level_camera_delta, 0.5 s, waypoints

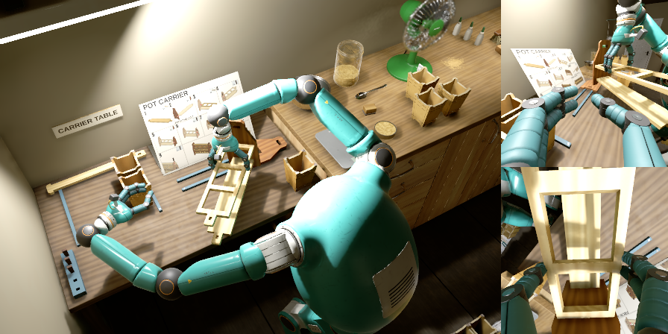R -98 1234 1089, 10 99 -1, -97 10 24, 105, tips 0 -63 145, 12 59 147, -12 59 147. L -379 1232 977, 62 8 78, 78 1 -62, 19, tips 0 19 145, 12 -18 147, -12 -17 147. Base. Camera 1443, -2 75 66, 100 2 0

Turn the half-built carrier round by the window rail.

R509515502502542506485t500539499i500473500m500469500 L500500500500500500501t500500500i500500500m500500500 B500500500
